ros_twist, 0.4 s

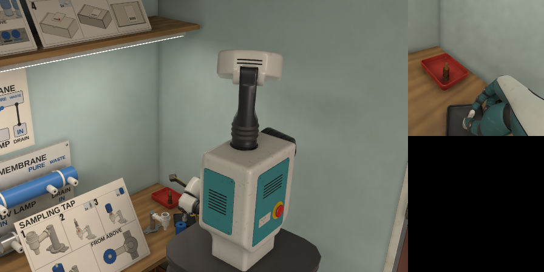R 501 -370 848, 37 9 -93, 34 -94 5, 6, tips 15 32 124, 15 63 125, 6 43 74, -10 40 66, -21 39 59. Base. Camera -598 873 1902, 58 -71 -40, -77 -64 3

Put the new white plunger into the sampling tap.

twist: {linear: {x: 0.002, y: 0.000, z: -0.009}, angular: {x: 0.00, y: 0.00, z: 0.00}}
gripper: {position: 0.009}
thumb: {thumb_x: 0.000, thumb_y: -0.007, thumb_z: 0.001}
index: {index_x: 0.000, index_y: 0.003, index_z: 0.001}
middle: {middle_x: -0.002, middle_y: 0.000, middle_z: 0.000}
ring: {ring_x: 0.000, ring_y: 0.001, ring_z: 0.002}
little: {little_x: 0.000, little_y: -0.001, little_z: 0.001}
cmd_vel: {linear: {x: 0.000, y: 0.000}, angular: {z: 0.000}}
